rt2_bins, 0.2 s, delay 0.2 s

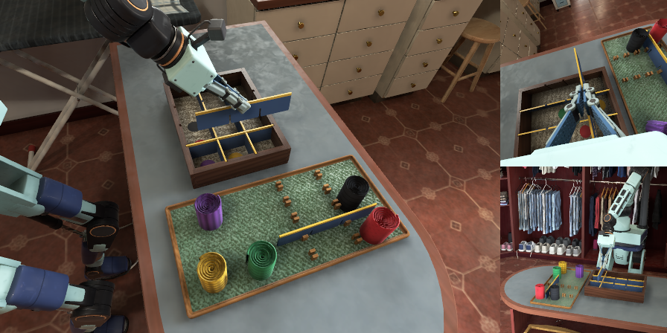R 591 70 155, 63 10 -77, 16 -99 0, 2. Base. Camera 507 -398 567, 14 58 -80, 98 -19 3

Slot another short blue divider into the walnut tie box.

0 116 146 117 128 128 128 255 128 128 128
